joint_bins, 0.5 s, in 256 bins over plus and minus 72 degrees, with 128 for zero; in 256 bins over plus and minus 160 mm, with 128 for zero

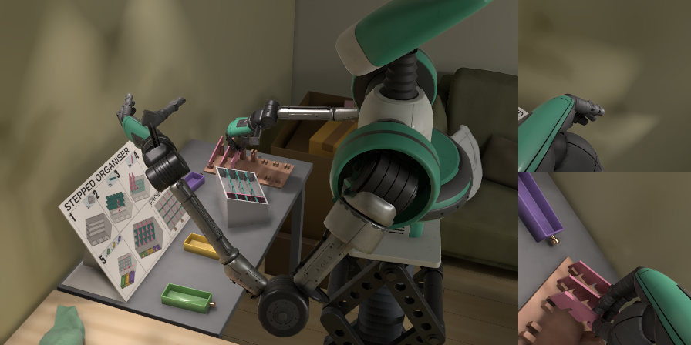R joints 1 48 -3 80 24 -39 6, 483 -547 857, 7 -35 -93, 99 -7 10, 0, tips 16 38 124, 23 53 125, 6 52 126, -10 40 63, -21 39 58. L joints 29 24 -5 113 83 -53 71, 501 75 1333, -4 -98 17, -99 7 13, 96, tips 15 12 123, 21 -106 124, 4 -106 125, -13 -107 122, -28 -104 102. Torso joints 378. Base. Camera 41 1158 1920, 18 -82 -55, -98 -22 1

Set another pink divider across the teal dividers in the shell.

115 153 124 140 174 144 95 0 128 129 128 128 126 128 128 127 128 128 128 125 128 129 125 128 128 128 128 128 128 128 255 128 128 128 128 128 128 128 128 128 128 128 128 128 128 128 128 128 128 128
